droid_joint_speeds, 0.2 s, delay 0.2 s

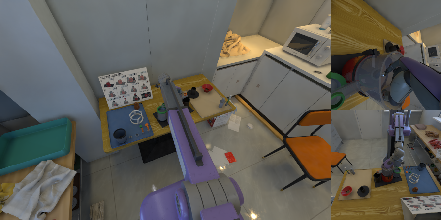R joints 9 85 216 -32 -81 36, 722 -200 920, -45 -9 -89, 61 -76 -24, 17, tips 3 25 120, 21 76 122, 6 37 87, -9 31 78, -18 32 70. Torso joints 694. Base. Head -20 49. Camera 30 144 1672, 62 -23 -75, -35 -94 0

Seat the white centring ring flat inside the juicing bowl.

[0.00, -0.03, 0.000, 0.00, 0.03, 0.01, 0.82, 0.000, 0.000, 0.000, 0.000, 0.000, 0.000, 0.000, 0.000, 0.000, 0.000, 0.000, 0.000, 0.000, 0.000, 0.000, 0.000, 0.000, 0.000, 0.00, 0.00, 0.00]
